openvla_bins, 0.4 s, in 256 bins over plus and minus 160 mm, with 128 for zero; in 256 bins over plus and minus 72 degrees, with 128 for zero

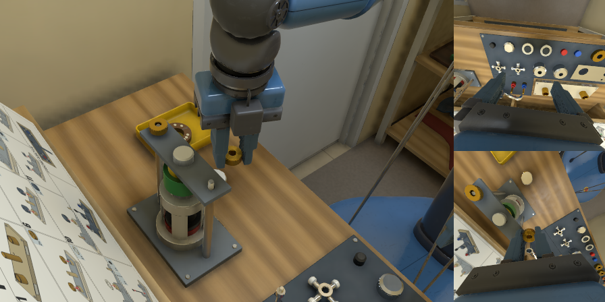R 7 2 659, -6 67 74, 97 -13 20, 24. L 303 140 604, -29 75 59, 54 64 -55, 94. Base. Camera 703, 6 -68 -73

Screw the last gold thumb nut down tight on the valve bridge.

109 145 118 128 123 123 38 128 128 128 128 128 128 255 128 128 128
